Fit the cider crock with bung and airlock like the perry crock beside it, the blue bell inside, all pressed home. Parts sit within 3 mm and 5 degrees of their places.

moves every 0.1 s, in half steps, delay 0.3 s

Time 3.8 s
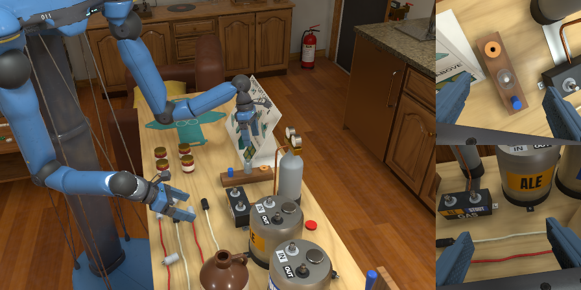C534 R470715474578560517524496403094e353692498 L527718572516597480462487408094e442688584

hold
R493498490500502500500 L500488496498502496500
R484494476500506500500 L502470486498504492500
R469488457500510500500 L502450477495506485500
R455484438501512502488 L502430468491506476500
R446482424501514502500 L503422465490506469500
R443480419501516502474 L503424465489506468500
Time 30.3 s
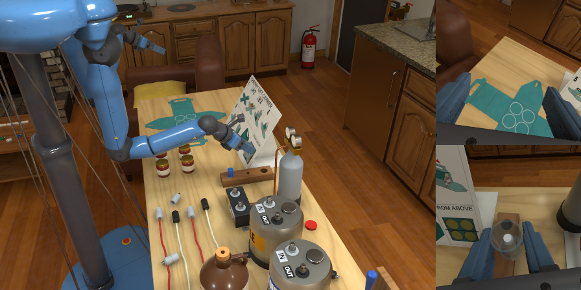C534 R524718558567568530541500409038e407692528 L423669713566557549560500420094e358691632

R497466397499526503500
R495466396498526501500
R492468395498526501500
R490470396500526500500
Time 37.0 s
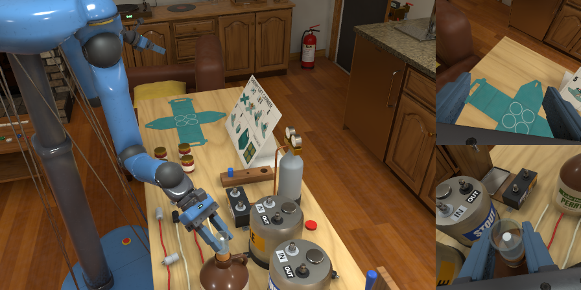C534 R496699421560563451437500423041e421690513 L423669712566557549560500420094e358691632

hold
hold
hold
R498500501
hold
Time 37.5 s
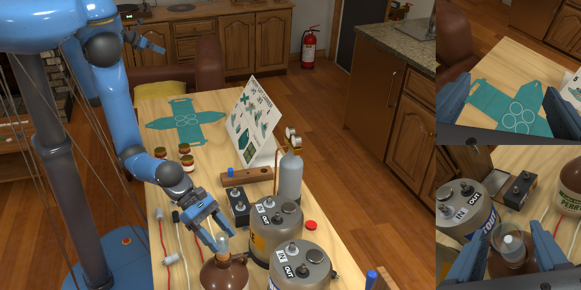C534 R497698421560563451437500423056e421690513 L423669712566557549560500420094e358691632

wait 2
R484498512501502502500
R467496529
R455492550503502501500
R454492571504500503500
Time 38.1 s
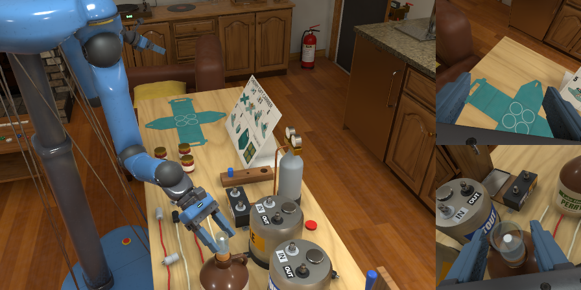C534 R496698421560563451436500423056e421690513 L423669712566557549560500420094e358691632

R493500583504492505500
R541508589504482505500
R566514591504474505500
R572516585503472505500
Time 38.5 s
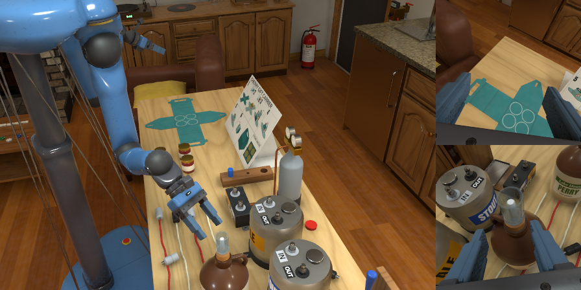C534 R487697433559565452436500423056e415691522 L423669712566557549560500420094e358691632

R572514585503474505500
R571514588504474503500
R569512589504472503500
R567514590502472504500
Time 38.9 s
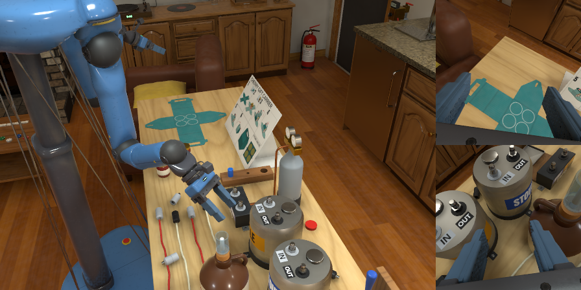C534 R501700453564568464451500413056e413692527 L423669712566557549560500420094e358691632

R564516591501474502500
R562518592501474502497
R555520596501474502500
R547522597500474500500
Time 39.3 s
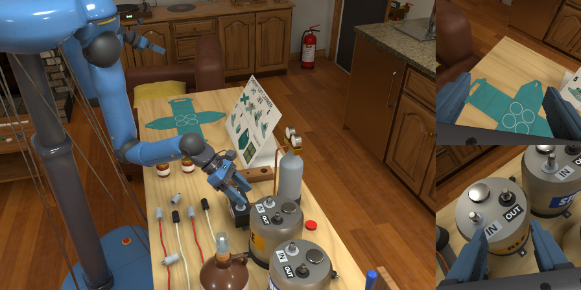C534 R516703472568570478469500405056e415692526 L423669712566557549560500420094e358691632

R538526602502474499500
R530528603502474499500
R519530604502476499500
R508536605501476497500
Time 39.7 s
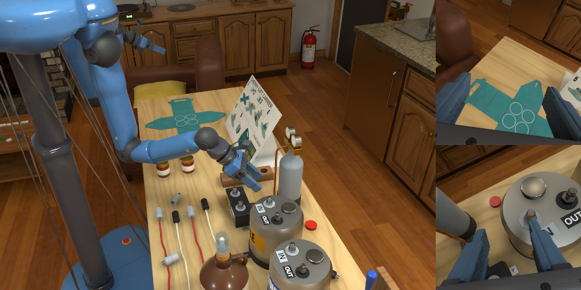C534 R527708494570571491488499401053e416691527 L423669712566557549560500420094e358691632

R496538604501476497500
R485540603501478497500
R474540599501478497500
R465542594501478497500
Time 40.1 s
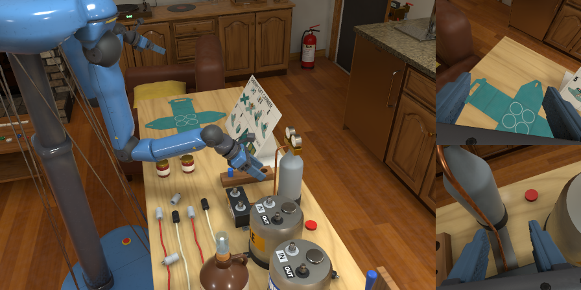C534 R531715517571571504506500400053e413692528 L423669712566557549560500420094e358691632

R456544590502478495500
R448546585502478495500
R441544581502478495500
R437542577502478495500
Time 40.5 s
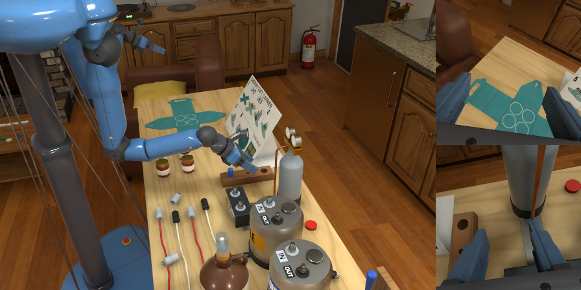C534 R524724538570569516523500403053e405691529 L423669712566557549560500420094e358691632

R436542570503478496500
R440538560503480496500
R455528544503486496500
R468518531504490498500
